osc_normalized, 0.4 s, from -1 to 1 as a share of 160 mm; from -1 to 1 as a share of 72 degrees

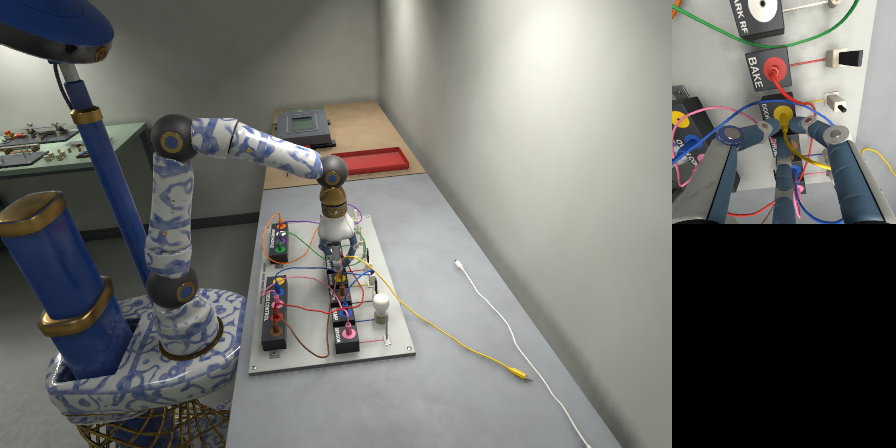R 452 56 94, 0 -1 -100, 77 -63 0, 15, tips 0 -14 147, 14 8 147, -14 9 147. Base. Camera 413 -753 702, 4 85 -52, 99 -9 -7

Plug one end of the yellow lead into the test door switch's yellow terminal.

[-0.002, 0.001, -0.027, 0.000, 0.000, 0.000, 1.00, 0.000, 0.054, -0.002, -0.047, -0.024, -0.003, 0.040, -0.026, -0.004, 0.000, 0.000, 0.000]
